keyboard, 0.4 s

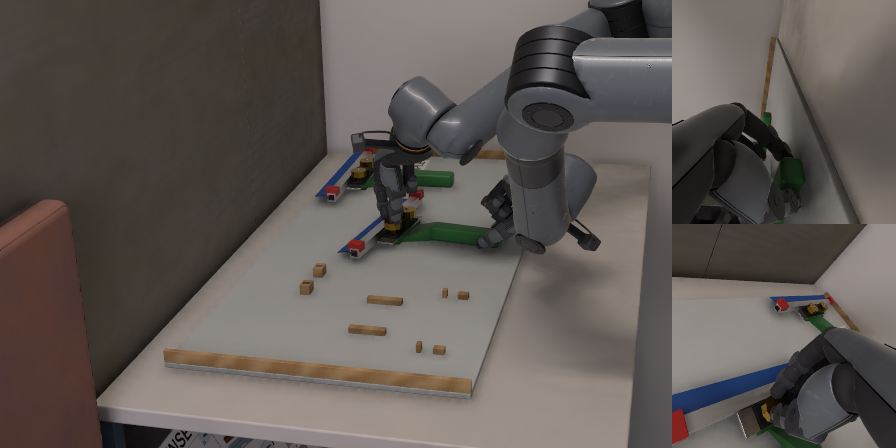R 57 597 1589, -1 100 3, -20 -3 98, 2, tips 15 37 123, 25 58 124, 6 54 123, -13 40 63. L 198 625 1553, -62 71 32, -28 18 -94, 10, tips 14 -28 123, 25 -64 125, 6 -45 63, -14 -43 56. Camera 650, -2 36 93, 100 5 0

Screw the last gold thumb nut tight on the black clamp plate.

R> a1 r8 e13 z2 thumb 0 -7 2 index 0 3 2 middle 0 3 1 ring 0 0 4 L> x10
